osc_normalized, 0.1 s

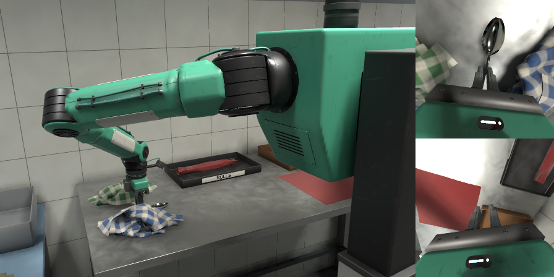R 597 -297 183, -1 0 -100, 94 35 -1, 20. L 570 327 15, 1 -1 -100, -100 7 -1, 10. Base. Camera -508 642 567, 85 -46 -27, -48 -87 -3

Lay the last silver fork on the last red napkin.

[0.000, 0.000, 0.000, 0.000, 0.000, 0.000, 0.64, 0.000, 0.000, 0.000, 0.000, 0.000, 0.000, 0.88, 0.000, 0.000, 0.000]
